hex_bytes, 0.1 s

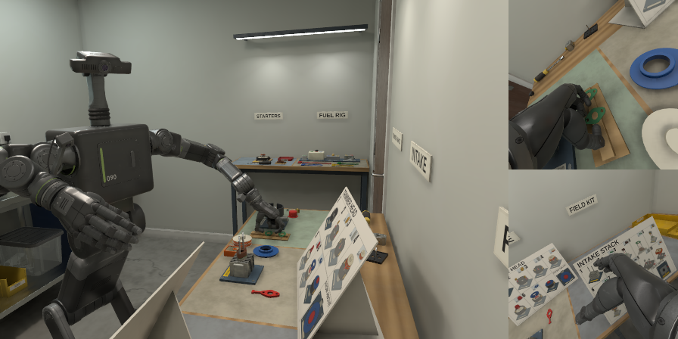R -259 240 662, 71 57 41, 49 0 -87, 96, tips 15 -12 123, 21 106 124, 4 106 125, -13 107 122, -28 104 102. L 45 531 1305, 0 100 -1, -97 0 24, 25, tips 17 -19 107, 17 -75 107, 6 -43 74, -10 -40 66, -22 -39 60. Base. Camera 1420, -1 20 98, 100 3 0

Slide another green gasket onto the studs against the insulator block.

800800800800800800000800800800800800800800800800800800800800800800800800800800800800BF87FF7DE7FE800822805800800800800800800800800800800800800
